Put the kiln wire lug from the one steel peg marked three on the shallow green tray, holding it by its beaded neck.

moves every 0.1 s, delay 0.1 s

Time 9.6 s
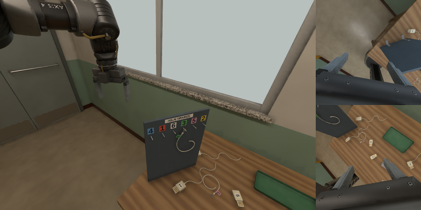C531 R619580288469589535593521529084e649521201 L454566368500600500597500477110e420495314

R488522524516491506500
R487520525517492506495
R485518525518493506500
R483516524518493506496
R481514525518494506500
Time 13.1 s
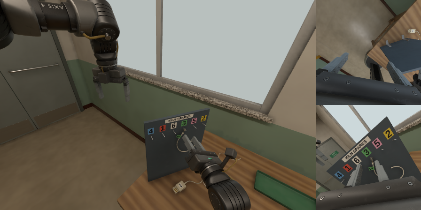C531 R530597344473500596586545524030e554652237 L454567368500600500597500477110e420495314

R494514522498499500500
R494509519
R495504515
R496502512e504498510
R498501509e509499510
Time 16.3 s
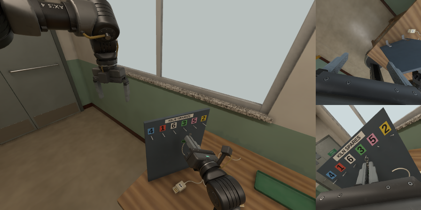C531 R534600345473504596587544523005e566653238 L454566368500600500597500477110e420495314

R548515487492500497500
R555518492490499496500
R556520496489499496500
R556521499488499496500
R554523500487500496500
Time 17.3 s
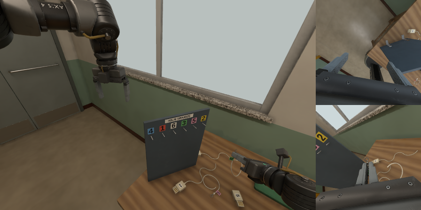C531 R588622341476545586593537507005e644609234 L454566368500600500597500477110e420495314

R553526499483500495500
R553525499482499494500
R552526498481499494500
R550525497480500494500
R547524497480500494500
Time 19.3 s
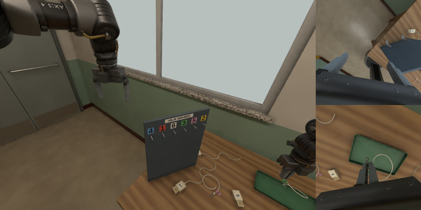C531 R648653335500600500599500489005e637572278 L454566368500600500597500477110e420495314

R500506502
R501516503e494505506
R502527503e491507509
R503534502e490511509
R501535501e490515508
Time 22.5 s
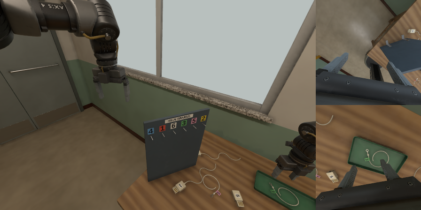C531 R649652336500600500599500489081e636564281 L454566368500600500597500477110e420495314

R500485500e502487497
hold
R500500499
hold
hold
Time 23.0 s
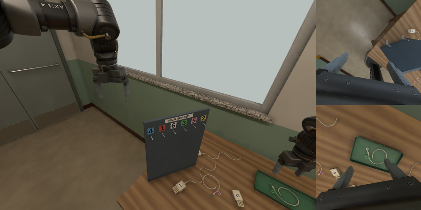C531 R649648336500600500599500489088e636560280 L454566368500600500597500477110e420495314

hold
R500500500
hold
hold
hold
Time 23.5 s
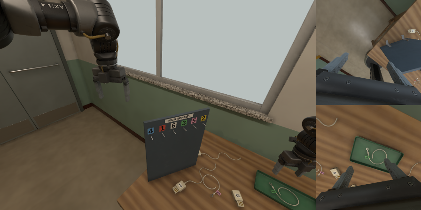C531 R649648336500600500599500489088e636561280 L454566368500600500597500477110e420495314

hold
hold
hold
hold
hold
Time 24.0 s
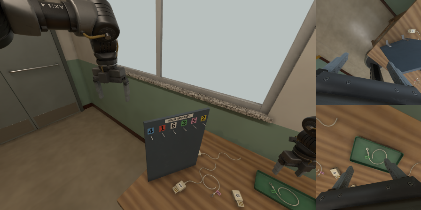C531 R649648336500600500599500489088e636561280 L454566368500600500597500477110e420495314

done
